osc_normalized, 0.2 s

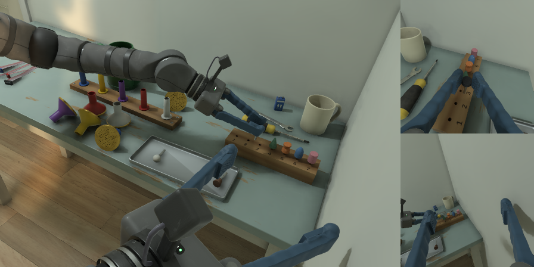R 555 -266 1096, 94 33 -11, 33 -94 -4, 124. L 769 59 905, 73 -54 -41, -61 -79 -5, 18. Camera 380 -441 1359, 33 71 -63, 93 -37 7

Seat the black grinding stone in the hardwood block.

[0.000, 0.000, 0.000, 0.000, 0.000, 0.000, -1.00, 0.048, 0.004, -0.026, -0.054, -0.007, 0.132, 1.00]
